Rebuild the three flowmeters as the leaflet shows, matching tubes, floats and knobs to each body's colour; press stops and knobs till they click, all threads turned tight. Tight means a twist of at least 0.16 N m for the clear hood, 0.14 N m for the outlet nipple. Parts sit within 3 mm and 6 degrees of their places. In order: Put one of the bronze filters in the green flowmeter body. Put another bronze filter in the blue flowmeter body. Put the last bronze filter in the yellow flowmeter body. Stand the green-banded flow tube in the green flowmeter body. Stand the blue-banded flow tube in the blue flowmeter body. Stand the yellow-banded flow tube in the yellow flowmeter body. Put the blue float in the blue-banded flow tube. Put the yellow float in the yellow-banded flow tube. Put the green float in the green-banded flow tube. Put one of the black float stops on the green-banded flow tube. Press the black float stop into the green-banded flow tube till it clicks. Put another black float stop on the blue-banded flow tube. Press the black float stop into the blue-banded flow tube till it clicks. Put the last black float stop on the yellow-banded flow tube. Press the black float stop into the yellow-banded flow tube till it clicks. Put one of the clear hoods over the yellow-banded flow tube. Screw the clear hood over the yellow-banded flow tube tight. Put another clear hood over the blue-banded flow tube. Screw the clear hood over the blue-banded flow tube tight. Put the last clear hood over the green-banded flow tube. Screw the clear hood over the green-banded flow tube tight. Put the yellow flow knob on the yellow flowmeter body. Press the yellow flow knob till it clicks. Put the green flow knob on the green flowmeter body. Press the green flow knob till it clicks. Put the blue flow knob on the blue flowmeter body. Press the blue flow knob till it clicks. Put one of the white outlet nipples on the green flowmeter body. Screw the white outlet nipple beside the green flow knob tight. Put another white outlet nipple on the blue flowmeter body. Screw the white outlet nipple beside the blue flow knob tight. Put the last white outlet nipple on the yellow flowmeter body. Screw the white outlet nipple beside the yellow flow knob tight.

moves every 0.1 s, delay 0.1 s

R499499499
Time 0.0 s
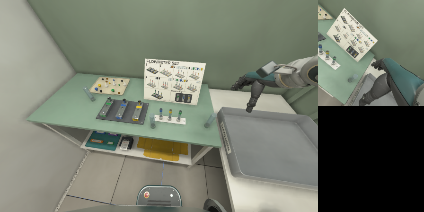C550 R577575322500600500503500600096t515488623i521606624m504606625r487607622l472604602e622554234

Rm500498500
Ri498500500m500481499r500489501l500498501
Ri496500500m500456485r500458494l502476507
Ri495500500m502445462r502437467l506446496
Rm502459456r503450448l507439468
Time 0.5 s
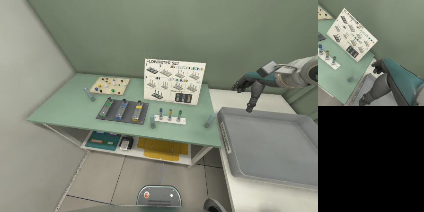C550 R577575322500600500503500600086t515488623i518605624m504572617r487576620l473589608e622554234

Ri498500500m502483469l505462455
Rl501489465
Rm500499494l500500486
Rm500500496r500500495l501500495
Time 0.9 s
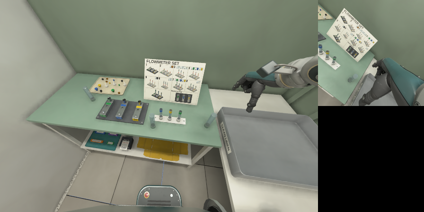C550 R577575322500600500503500600072t515488623i515605624m506544578r490540571l478538564e622554234

Rl501501497 B501502500
Rr500501497l500501497 B502507501
Rl500501499 B505514501
B508522502
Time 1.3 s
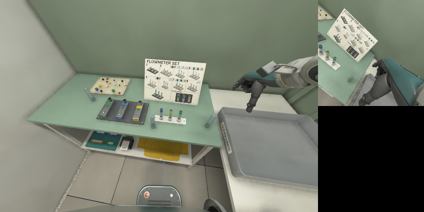C550 R577576322500600500503500600072t515488623i515605624m506544575r490540566l479539560e622554234

B511530503
B513537504
B515544504
B517549504
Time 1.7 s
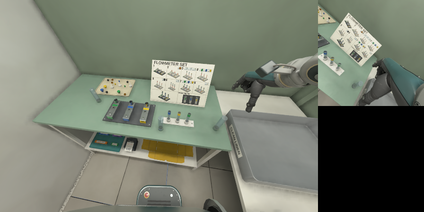C550 R576575322500600500503500600072t515488623i515605624m506544575r490541566l479539560e624554234

B518554505
B520559506
B521563506
B523566506
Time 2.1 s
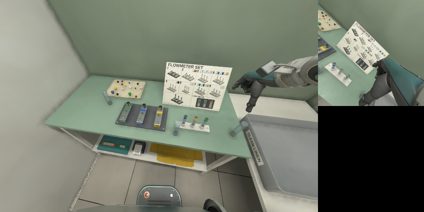C550 R576575322500600500503500600072t515488623i515605624m506544575r490541566l479539560e625554233

B523569506
B524571506
B524572507
B525572507
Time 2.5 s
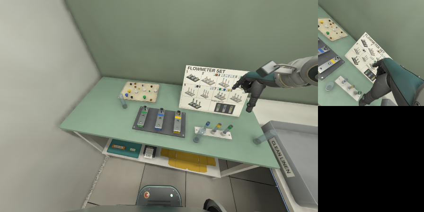C550 R577575322500600500503500600072t515488623i515605624m506544575r490541566l479539560e625554233

B525571507
B524569506
B523567506
B522565506
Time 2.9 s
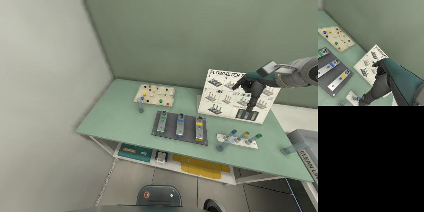C550 R577575322500600500503500600072t515488623i515605624m506544575r490541566l479539560e626554232

B521561506
B520557505
B518551505
B516546504
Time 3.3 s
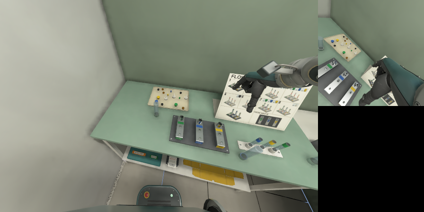C550 R577575322500600500503500600072t515488623i515605624m506544575r490541566l479539560e625554232

B513539504
B511533503
B509526502
B507519501
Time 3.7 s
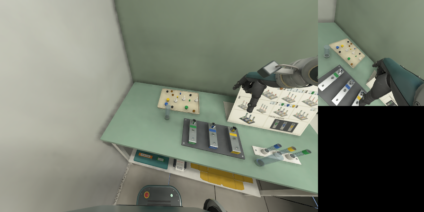C550 R577575322500600500503500600072t515488623i515605624m506544575r490541566l479539560e624554233

B504511501
hold
hold
hold
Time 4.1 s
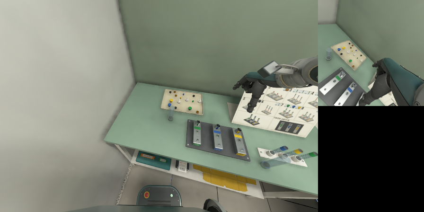C550 R578575322500600500503500600072t515488623i515605624m506544575r490541566l479539560e622554233

hold
hold
hold
hold
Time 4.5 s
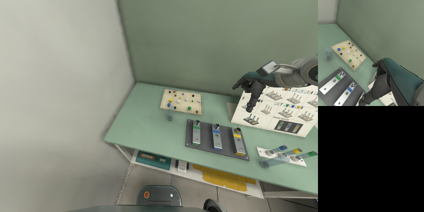C550 R577575322500600500503500600072t515488623i515605624m506544575r490541566l479539560e622554234

hold
R499493499t500501500i500499500
R497488501t500506502i500494502
R492486510500501500500t500511501i500489501
R487490521t500515501i500485501
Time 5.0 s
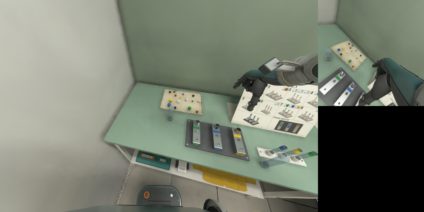C550 R577573322500600500503500600069t515490623i515604624m506544575r490541566l479539560e622554236

R481502534500502500500i500488500
R478516541501503500500t500510500i500490500
R476525543501504500500t500512500i500488500
R476528542501504500500t500512500i500489500
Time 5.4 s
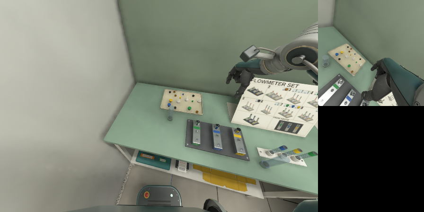C550 R570574335499600500505500600045t515505625i516587626m506544575r490541566l479539560e620555252

R476530541501504499500t500510500i500489500
R477532541501505499500t500509500i500495500
R477533541501505500500t500508500i500495500
R478533540501505500500t500501499i500495499r500500499l500500499e480511534
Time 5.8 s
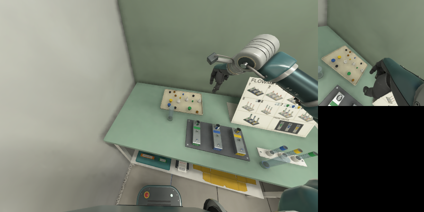C550 R561586352500600500511500599025t515518625i516574626m506544575r490541567l479539560e613560269

R478533540501505500500t501514496i502480495m500500498r500500498l500500498
R478532540501505500500t500501500i500499500m500500499r500499500l500500499
R477533540501505500500t501513498i501491498m500500498r500500499l500500499
R478534540502505500500t499496502i498508502m500500501r500500501l500500501
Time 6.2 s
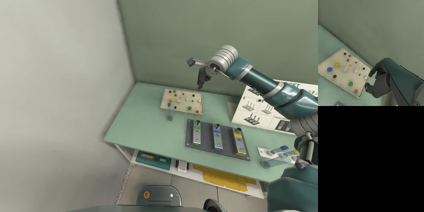C550 R553599369500600500518500598009t516529623i517561623m506544573r490540565l479539559e604564284

R478535539501505500500
R479535539501504500500
R479536539501504500500t500497500
R480537538502504500500
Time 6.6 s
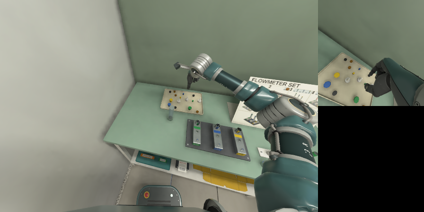C550 R544613386500600500524500597015t515525625i515568625m506544574r490540566l479539559e590570296

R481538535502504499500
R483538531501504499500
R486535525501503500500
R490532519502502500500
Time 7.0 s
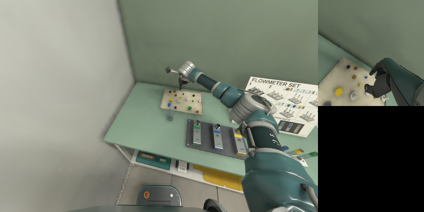C550 R536629400500600500530500596017t515524624i515569625m506544574r490540566l479539560e574576305

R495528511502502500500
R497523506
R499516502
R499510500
